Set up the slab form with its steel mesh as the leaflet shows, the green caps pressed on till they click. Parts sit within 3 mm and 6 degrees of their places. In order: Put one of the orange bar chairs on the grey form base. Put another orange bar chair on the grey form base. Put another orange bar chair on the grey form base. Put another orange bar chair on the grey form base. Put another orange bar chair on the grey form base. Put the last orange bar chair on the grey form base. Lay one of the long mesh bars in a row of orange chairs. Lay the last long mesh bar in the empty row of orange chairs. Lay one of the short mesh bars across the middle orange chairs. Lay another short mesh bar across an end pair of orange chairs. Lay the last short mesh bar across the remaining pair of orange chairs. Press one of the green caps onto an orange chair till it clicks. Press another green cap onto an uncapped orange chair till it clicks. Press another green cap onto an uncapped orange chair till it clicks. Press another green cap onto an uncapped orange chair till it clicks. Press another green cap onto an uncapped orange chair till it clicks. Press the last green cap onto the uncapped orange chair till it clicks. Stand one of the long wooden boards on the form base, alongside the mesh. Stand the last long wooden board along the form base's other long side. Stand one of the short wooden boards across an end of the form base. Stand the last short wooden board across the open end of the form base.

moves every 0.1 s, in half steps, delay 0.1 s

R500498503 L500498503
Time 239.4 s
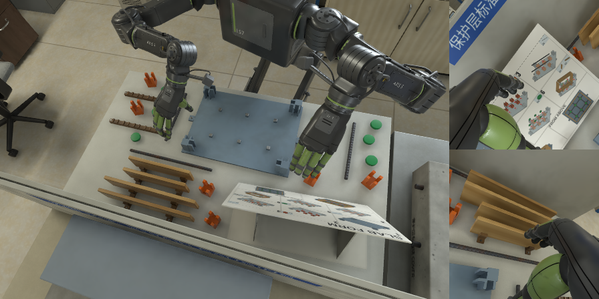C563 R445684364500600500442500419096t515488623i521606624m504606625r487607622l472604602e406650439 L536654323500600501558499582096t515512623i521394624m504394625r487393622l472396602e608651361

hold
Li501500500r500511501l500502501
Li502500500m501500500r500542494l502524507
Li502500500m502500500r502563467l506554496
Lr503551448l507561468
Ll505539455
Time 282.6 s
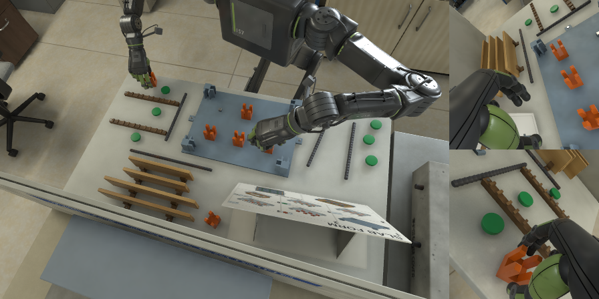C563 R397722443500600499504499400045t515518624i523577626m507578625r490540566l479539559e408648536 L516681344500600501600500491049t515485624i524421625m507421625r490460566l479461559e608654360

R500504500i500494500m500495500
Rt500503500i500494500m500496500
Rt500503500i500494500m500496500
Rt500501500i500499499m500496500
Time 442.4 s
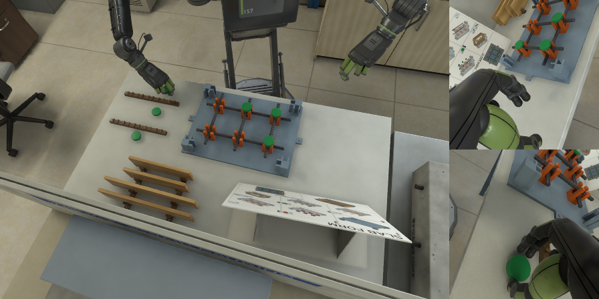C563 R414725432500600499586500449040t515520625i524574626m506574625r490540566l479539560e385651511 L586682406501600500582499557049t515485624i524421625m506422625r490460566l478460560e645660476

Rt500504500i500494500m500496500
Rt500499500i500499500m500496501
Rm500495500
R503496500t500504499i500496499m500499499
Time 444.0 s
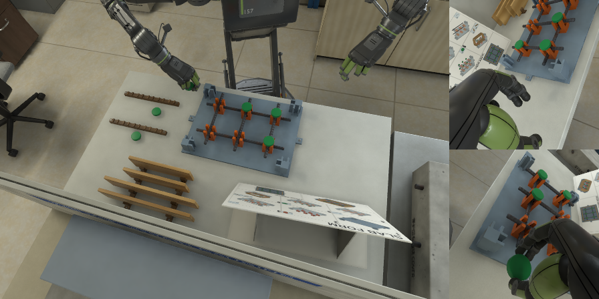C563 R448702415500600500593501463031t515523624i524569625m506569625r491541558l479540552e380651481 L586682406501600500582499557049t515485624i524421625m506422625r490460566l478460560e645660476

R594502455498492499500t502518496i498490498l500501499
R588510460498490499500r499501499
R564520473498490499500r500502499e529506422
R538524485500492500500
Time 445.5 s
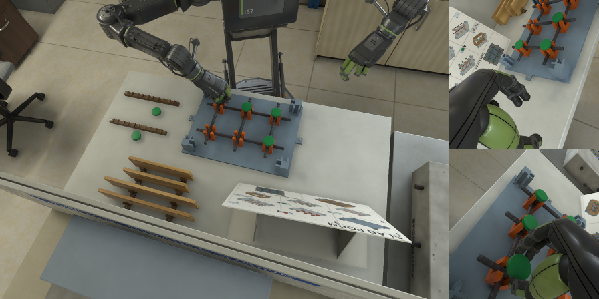C563 R474706403500600499596499473031t515523624i524569626m506569625r490543556l478541551e388655450 L586682406501600500582499557049t515485624i524421625m506422625r490460566l478460560e645661476

hold
hold
R499504502503500500500
R497508500504500498500
R497512500504500498500
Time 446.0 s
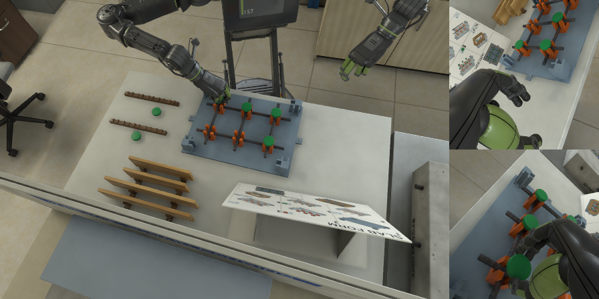C563 R473706403501600500596499472031t515523624i524569626m506569625r490543556l478541551e388655451 L586682406501600500582499557049t515485624i524421625m506422625r490460566l478460560e645661476

R499512502
R500514503
R500514503
R499508502
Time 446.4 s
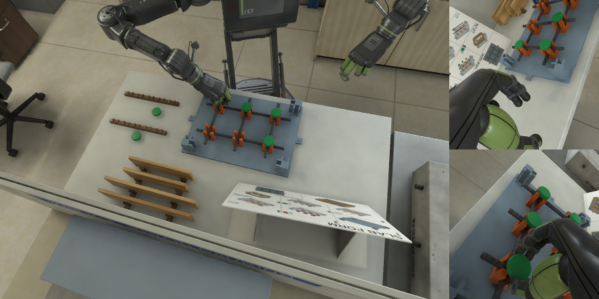C563 R473709403502600502596499472031t515523624i524569626m506569625r490543556l478541551e388656450 L586682406501600500582499557049t515485624i524421625m506422625r490460566l478460560e645661476

hold
hold
Rt501509499i499494499m500496499
R500498500t500499500i500499500m500499500
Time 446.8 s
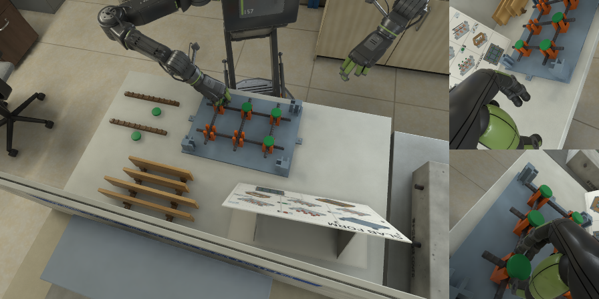C563 R473711403501600502596499472031t515523624i524569626m506569625r490543556l478541551e388656450 L586682406501600500582499557049t515485624i524421625m506422625r490460566l478460560e645661476

Rt500498500i500502500m500502500
R499494502t500497500i500504500m500505500
R492482504t500493500i500511500m500510500r500499502l500499501
R485470507497500500500m500508500r500497503l500498505
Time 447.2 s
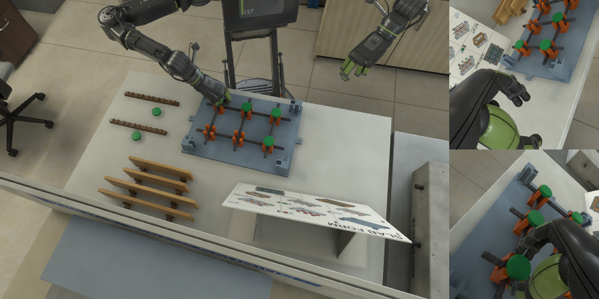C563 R473710403501600502596499472036t515520625i524571626m506571625r490543556l478541551e388656450 L586682406501600500582499557049t515485624i524421625m506422625r490460566l478460560e645661476

R469478512496500502500t500496500i500505499m500504500r500499505l500499504
R458496517r500499503l500499503
R469514512499500502500t500501500r500501504l501500502
R488526506r500499505
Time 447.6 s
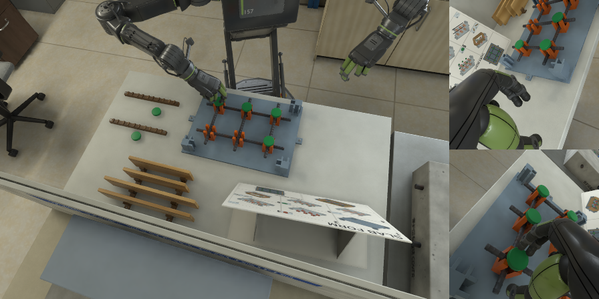C563 R467707405501600500596499472049t515514625i524579625m507578625r490541560l478540555e386655457 L586682406501600500582499557049t515485624i524421625m506422625r490460566l478460560e645661476

R499530502r500499505l501500502
R498538503i499500501l500500502
R493538503m500502502
Rm500504502l500500502
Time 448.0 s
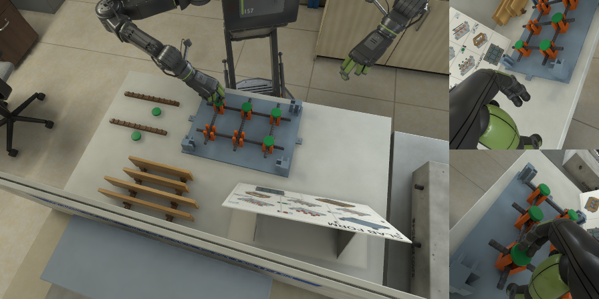C563 R467708406503600498596497472046t515515625i524576624m506576624r490540566l479539557e385655459 L587682407500600500582500557049t515485624i524421625m506422625r490460566l478460560e645661476

Ri500503502m500505503
hold
R493534503i500504502m500506503
R494524501i500504502
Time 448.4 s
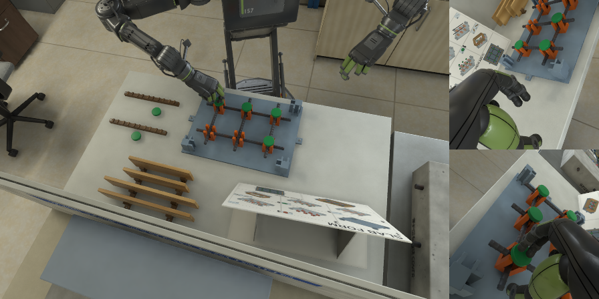C563 R467708406504600498596495472046t515515625i524576624m506576624r490540566l479539559e385655459 L587682407500600500582500557049t515485624i524421625m506422625r490460566l478460560e645661476

R494510501i500505502m501507503
R494488501504504508500
R497466500503508507500
R500452500501514506500i500499500m500501500
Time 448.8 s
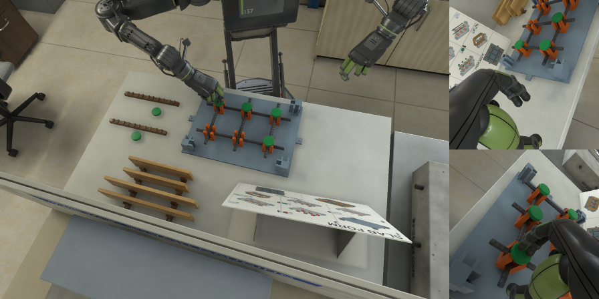C563 R466707406502600499596498471050t515515625i524580626m507580627r490540566l479539559e385655459 L586682406501600500582499557049t515485624i524421625m506422625r490460566l478460560e645661476

R502454501500518503500i500498499m500497499
R500472503500512500500
R499488502i500499499m500497499
hold
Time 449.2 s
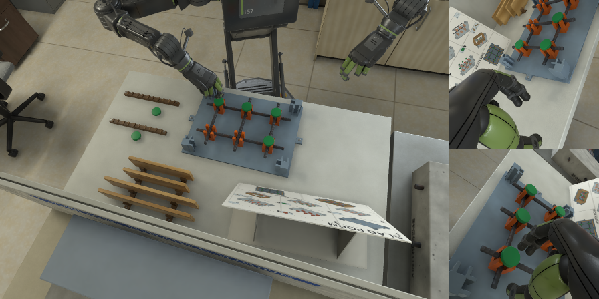C563 R466699406501600500592499462049t515515625i524579626m507580626r490540566l479539559e384653460 L586682406501600500582499557049t515485624i524421625m506422625r490460566l478460560e645661476

hold
hold
hold
B501496500
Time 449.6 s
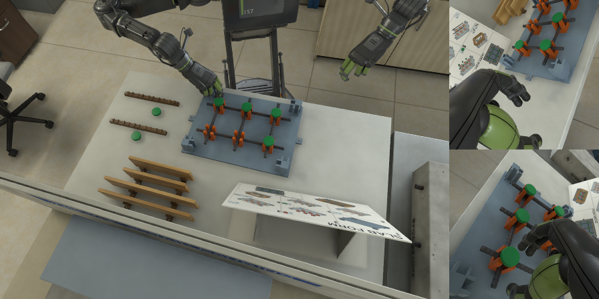C563 R466699406501600500592499462048t515515625i524579625m507578626r490540566l479539559e384653460 L586682406501600500582499557049t515485624i524421625m506422625r490460566l478460560e645661476

B502485501
B504470503
B506457504
B507448505
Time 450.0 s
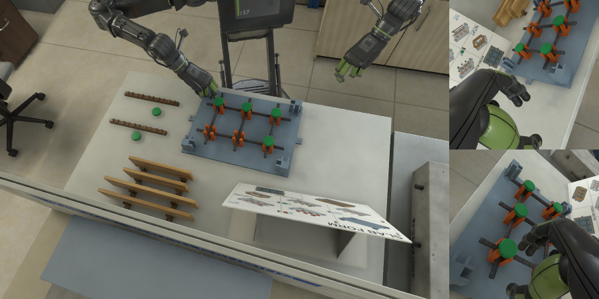C563 R459698404500600500593500463048t515515625i524579625m507578626r490540566l479539559e378653458 L580682405500600500582500557049t515485624i524421625m506422625r490460566l478460560e639661475

B507447505
B506451505
B505461504
B503475502
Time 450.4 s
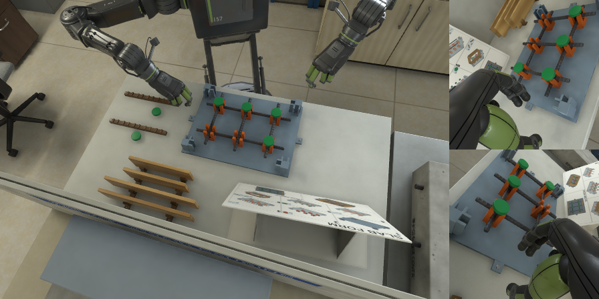C563 R437699397501600500593499464048t515515625i524579625m507578626r490540566l479539559e358653451 L557682400501600501581499559049t515485624i524421625m506422625r490460566l478460560e618661471

hold
hold
hold
hold
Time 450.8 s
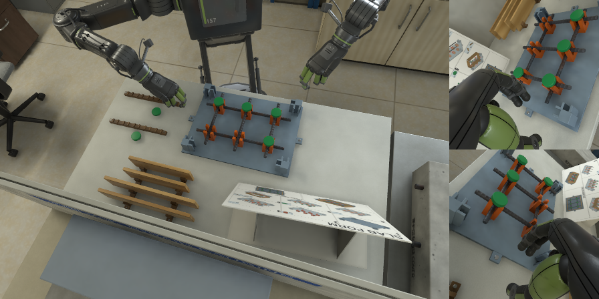C563 R435699397501600500593499464048t515515625i524579625m507578626r490540566l479539559e352653449 L555682400500600500581499559049t515485624i524421625m506422625r490460566l478460560e612660471

R493500500500502500500
hold
hold
hold
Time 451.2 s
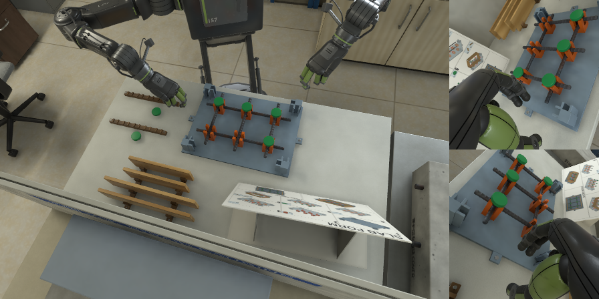C563 R434699397500600500593500463048t515515625i524579625m507578626r490540566l479539559e352653449 L555682400501600501581499559049t515485624i524421625m506422625r490460566l478460560e612661470

hold
R485496507500504500500t500497500i500503500m500503500
R465494511500508500500
R440494518500510500500i500502500
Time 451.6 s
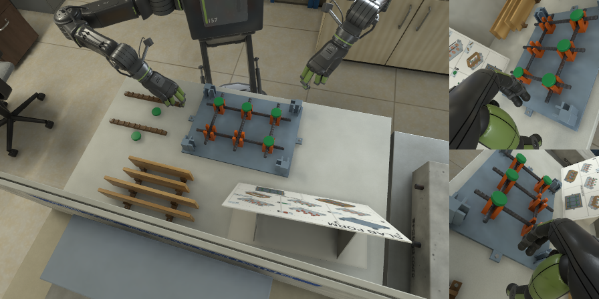C563 R432699397500600500592500461051t515514625i524580625m507580626r490540566l479539559e351653451 L555682400501600501581499559049t515485624i524421625m506422625r490460566l478460560e612661470

R425498522500508500500
R417512526500508500500
R418530525500510500500
R436554520500510500500
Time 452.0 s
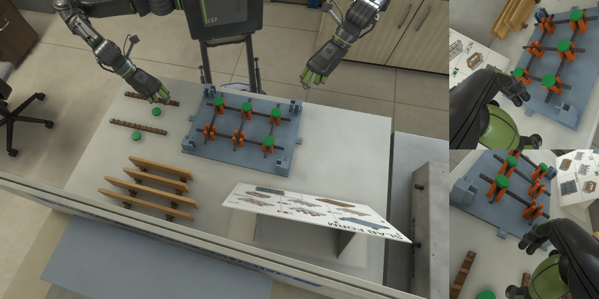C563 R416700402500600499590499455054t515513625i524581625m507581626r490540566l479539559e348652467 L555682400501600500581499559049t515485624i524421625m506422625r490460566l478460560e612661471

R459570512500508500500
R479566505500508500500
R492550501500508500500
R499526502
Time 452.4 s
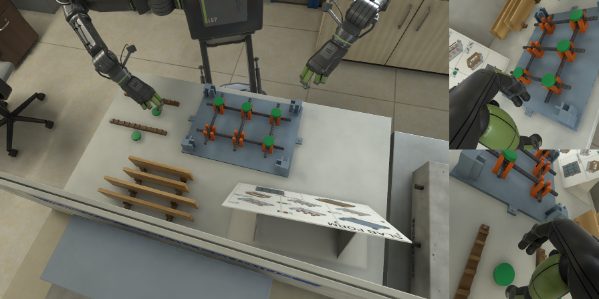C563 R408714404501600499586499450054t515513625i524581625m507581626r490540566l479539559e347650476 L555682400501600500581499559049t515485624i524421625m506422625r490460566l478460560e612661471

R502508501
hold
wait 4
R501498498
hold
